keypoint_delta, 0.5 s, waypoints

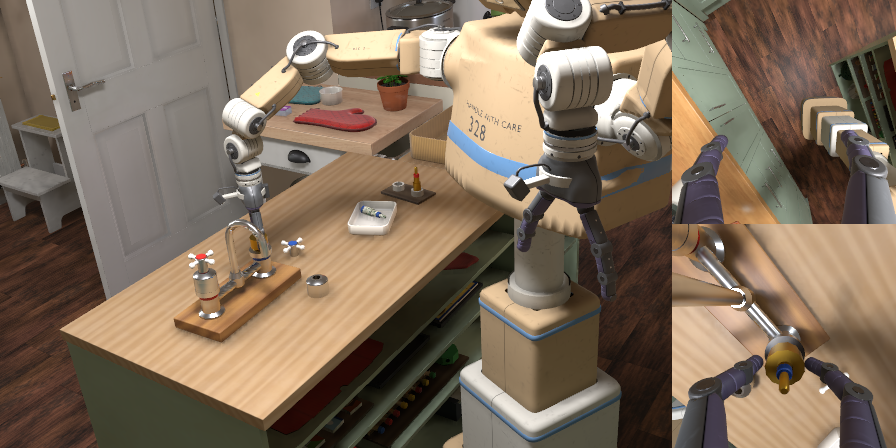R -274 891 1715, 0 100 0, -24 0 97, 48, tips 0 -32 146, 0 32 147. L 228 532 882, -2 100 -1, -48 0 88, 126, tips 0 75 146, 0 -74 147. Base. Camera 1015, -5 45 89, 99 10 0

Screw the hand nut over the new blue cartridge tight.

R500500500494500525506500477t500518496i500474493 L500500500500499501500500501 B500500500
